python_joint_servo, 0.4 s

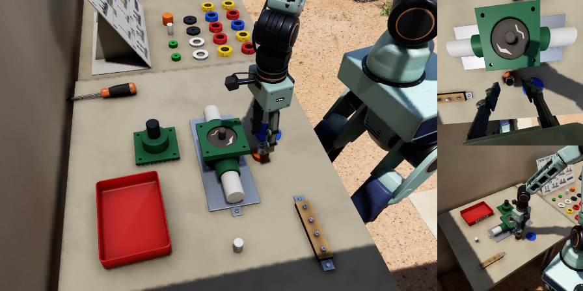R joints 48 30 53 133 -43 36 41, 377 -7 73, 0 0 -100, -4 -100 0, 56. Torso joints 346. Base. Camera 726 516 717, -27 -62 -74, -92 40 1
arm.servo_j([0.835, 0.528, 0.926, 2.316, -0.752, 0.624, 0.711])
arm.gripper.move(0.056)
torso.move(0.346)
base.move(0.000, 0.000, 0.000)

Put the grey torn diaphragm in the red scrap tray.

arm.servo_j([0.946, 0.502, 1.054, 2.170, -0.621, 0.789, 0.487])
arm.gripper.move(0.036)
